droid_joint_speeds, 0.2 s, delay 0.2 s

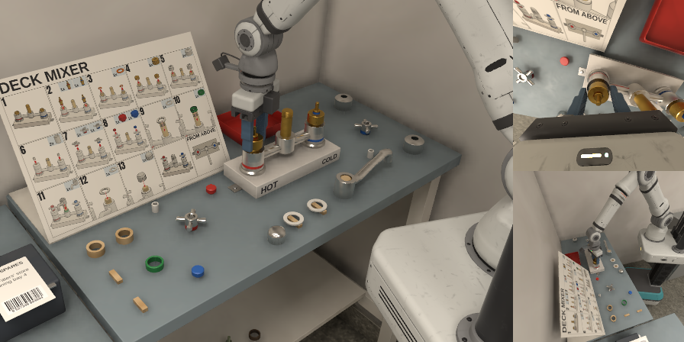R joints -32 37 103 0 40 -11, 514 289 104, 0 0 -100, 69 -73 0, 43. Torso joints 521. Camera -453 610 725, 78 -27 -57, -29 -95 4

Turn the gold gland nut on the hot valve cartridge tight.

[0.00, 0.01, -0.02, 0.00, 0.02, -1.96, 0.61, 0.000]
